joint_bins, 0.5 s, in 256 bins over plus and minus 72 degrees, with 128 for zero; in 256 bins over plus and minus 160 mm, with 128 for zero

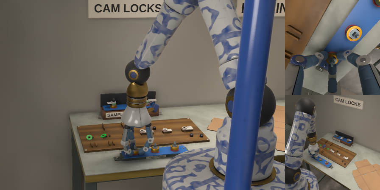R joints 12 35 25 123 -30 28 -129, 433 64 21, 0 0 -100, -97 26 0, 19, tips 0 -18 146, 15 9 146, -15 8 146. Torso joints 532. Base. Camera -553 733 621, 77 -54 -33, -56 -83 3

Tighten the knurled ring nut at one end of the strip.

109 125 105 127 158 125 206 8 128 128 128 128 129 129 128 128 128 128 128 128 128
